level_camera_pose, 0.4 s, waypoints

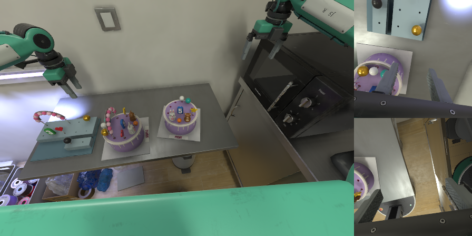R 337 284 547, -1 100 0, 100 1 7, 110. L -435 386 444, 0 100 0, -13 0 99, 50. Base. Camera 633, 0 79 61, 100 0 0
R584571387499600500600501507110 L391596361500600500487500599050 B500500500

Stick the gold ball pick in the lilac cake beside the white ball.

R584571387500600500600500507110 L379616361500600500487500599050 B500500499
